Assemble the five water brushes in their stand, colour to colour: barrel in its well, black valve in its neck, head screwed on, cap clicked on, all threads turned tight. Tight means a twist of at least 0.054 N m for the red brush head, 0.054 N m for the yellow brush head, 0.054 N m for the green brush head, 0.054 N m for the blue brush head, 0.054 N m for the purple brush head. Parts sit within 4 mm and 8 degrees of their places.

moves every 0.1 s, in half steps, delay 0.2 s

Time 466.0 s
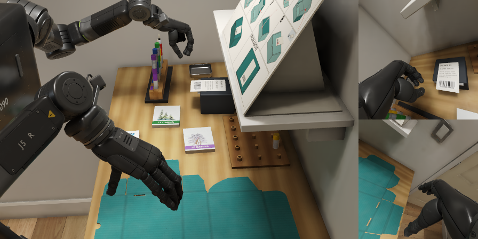C532 R482630409500600500599500483096t515488623i521606624m504606625r487607622l472604602e418593344 L502653598515599500417513446009t515465624i524441625m506441625r490459564l478461559e401637598

L563526414498498480500t500503500i500497500m500497500r500501501
L564528416499500482500i500499500m500499500
L563528418502502485500t500503500i500497500m500497500
L562528417504502486500t500501500i500499500m500499500
L564526416505502488500t500503500i500497500m500497500
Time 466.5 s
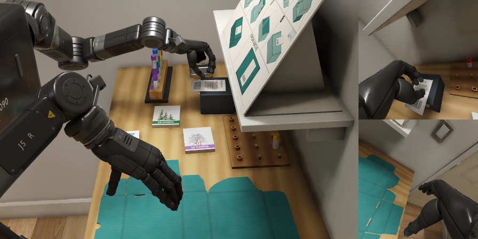C532 R482630408500600500599500483096t515488623i521606624m504606625r487607622l472604602e418593344 L519660576533595499421526444016t515469624i524437625m506438625r490460566l478461560e414646591

L564526416507504491500t500501500i500499500
L566526415508504493500t500503500i500497500m500497500
L566524415507504496500t500501500i500499500m500499500
L566524415t500503500i500497500m500497500e565514429
L564520416503502501500t500501500i500499500m500499500
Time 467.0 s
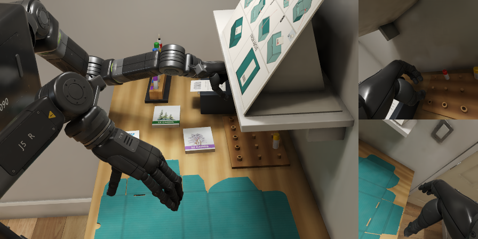C532 R482630408500600500599500483096t515488623i521606624m504606625r487607622l472604602e418593344 L536667555541591503423536448022t515471624i524435625m506434625r490460566l478461560e429656574

L563518418500502504500t500503500i500498500m500498500
L563516421497500506500
L555514432495500508500
L546512445495498508500
L538512461494498506500
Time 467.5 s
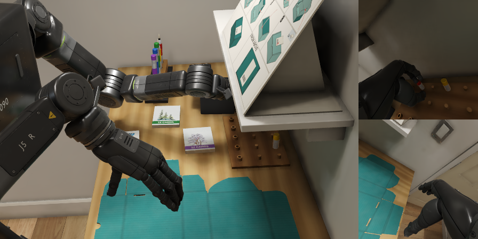C532 R482631408500600500599500483096t515488623i521606624m504606625r487607622l472604602e418593344 L554673533539592504421535449028t515475624i524432625m506432625r490460566l478461560e447657554

L533514473
L519510489498500501500
L507502496
hold
hold
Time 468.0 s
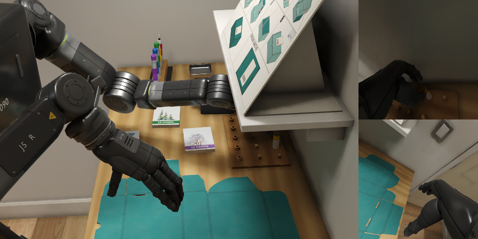C532 R482631408500600500599500483096t515488623i521606624m504606625r487607622l472604602e418593344 L563677523534594501420530447029t514475624i524431625m506432625r490460566l478461560e456654543

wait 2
L497498502
L496498505
L496498505
hold
L497498502
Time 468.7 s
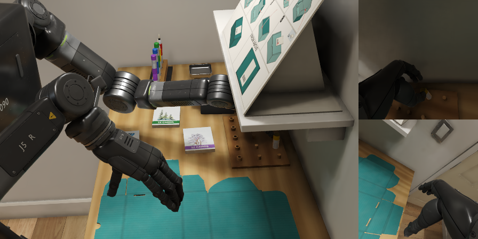C532 R482631408500600500599500483096t515488623i521606624m504606625r487607622l472604602e418593344 L563677523534594501420530447029t514475624i524431625m506432625r490460566l478461560e456654543

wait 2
L501514502499500514500
L503528501499500526500
L506532499499500533500
L504534500499500533500
L504532500499500533500
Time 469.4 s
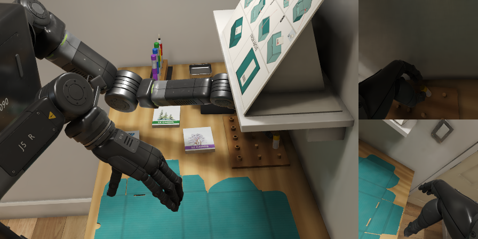C532 R482631408500600500599500483096t515488623i521606624m504606625r487607622l472604602e418593344 L563681523523597500417519447029t514475624i524431625m506432625r490460566l478461560e460651540

L503528501500500528500
L500514500500500516500
hold
hold
Lt501497500i500502500m500502500
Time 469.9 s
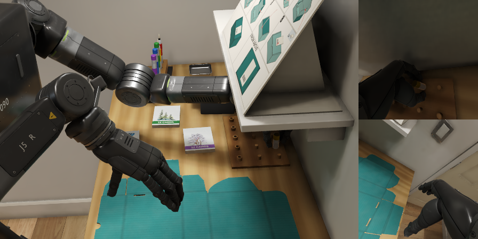C532 R482631408500600500599500483096t515488623i521606624m504606625r487607622l472604602e418593344 L563688523500600500415500447029t514475624i524431625m506432625r490460566l478461560e467644535

Lt501491500i500508500m500508500
Lt501496500i500501500m500501500
Lt501486496i499506498m500506497r500500498l500500498
Lt500498500i500504500m500503500r499500500l501500500
Lt499499501i500503501r500500501
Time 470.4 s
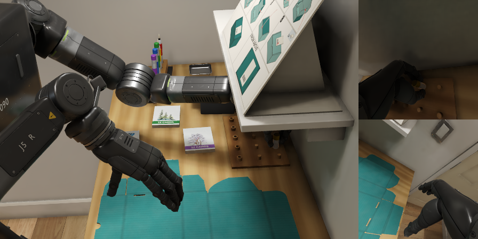C532 R482631408500600500599500483096t515488623i521606624m504606625r487607622l472604602e418593344 L563688523500600500415500447019t516469624i524436625m506436625r490460566l478461560e467644535

Lt500499500i500499500m500499500r500500501
Lt501485494i499505497m500505497r500499498l500500498
Lt503473488i498511495m499511494r500500497
Lt503474488i498514495m499513494r500500497l501500497
Lt503475488i498516494m499515493r500500497l501500497
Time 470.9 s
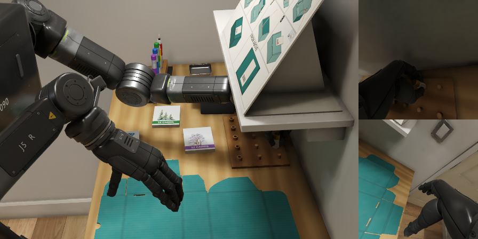C532 R482631408500600500599500483096t515488623i521606624m504606625r487607622l472604602e418593344 L563688523500600500415500447009t516462622i523438624m506439624r490459564l479461558e467644535

Lr500500497
Li497516494r500500497l500500498
Lr500500497l500500498
hold
Lr500499497l500499498
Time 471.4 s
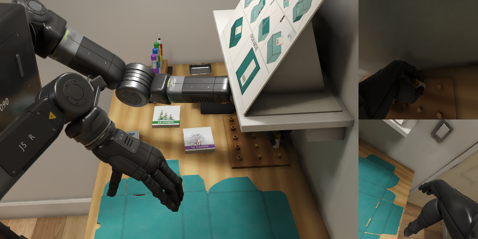C532 R482631408500600500599500483096t515488623i521606624m504606625r487607622l472604602e418593344 L563688523500600500415500447007t516461622i524439624m505440624r490460560l479461555e467644535

L498492501500500496500
L494478501500500484500
L490468503501500474500t502475489r500499499l500499498e468530533
L484466505501500469500
L472468516498502473500
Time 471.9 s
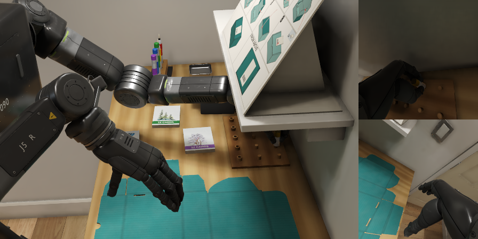C532 R482631408500600500599500483096t515488623i521606624m504606625r487607622l472604602e418593344 L563685523507600500415506447007t516461622i523439624m505440624r490459557l478460552e465646537

L455474538497502479500r499499499
L440476563496502481500
L433478579494504482500t501476488m501513494r500499499l500499500
L430476590495504484500
L432476589497502488500e419502590
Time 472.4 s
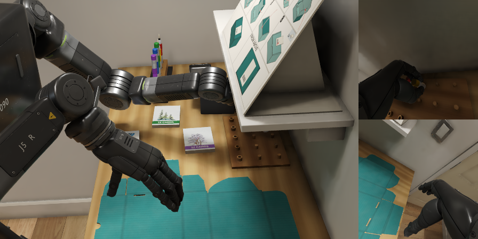C532 R482631408500600500599500483096t515488623i521606624m504606625r487607622l472604602e418593344 L552677535530595497418525448007t516462623i523439624m505440624r490458556l478459551e446657555

L434474588499500491500t502477490i498515495e427488585
L435470590
L438468588501498502500
L438466588501498506500t503477490i497512495m499513494
L439466590503496510500t503478491i497511496m499512495
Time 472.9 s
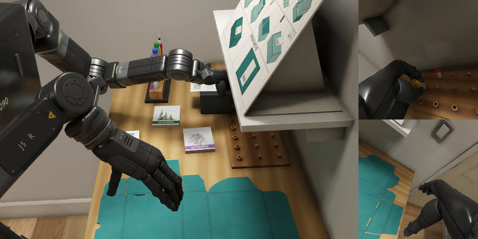C532 R482631408500600500599500483096t515488623i521606624m504606625r487607622l472604602e418593344 L537671556537593496420530449007t514463623i525441625m507439624r490457556l478458551e430656573

L439464590504498511500t503480492i497510496
L441466589503498512500m499511495
L442464590502498515500t503481492i498509496
L444464589503500517500
L444464586503502517500
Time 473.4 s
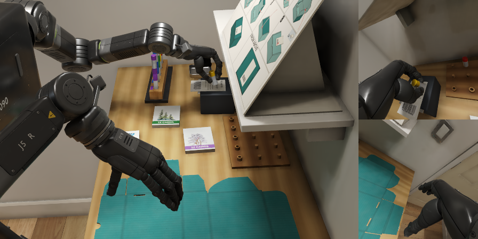C532 R482630408500600500599500483096t515488623i521606624m504606625r487607622l472604602e418593344 L519662582527596499418523447008t514463623i524441624m507439624r490457556l478458551e413642593

L444464589501502518500t504479491i497511496m499512494
L445466591500504519500t504477490
L445468591500504519500i497512496m499513494
L444470589501502518500i498513495
L443470587500502516500
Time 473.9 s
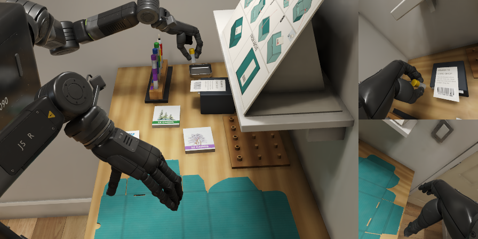C532 R482630409500600500599500483096t515488623i521606624m504606625r487607622l472604602e418593344 L505654603513599499414511450008t515463623i523440624m507440624r490457556l478458551e404634599

L441472589501502513500
L439476585500500512500
L437480582501496509500
L441486572501496506500
L448492561502496503500
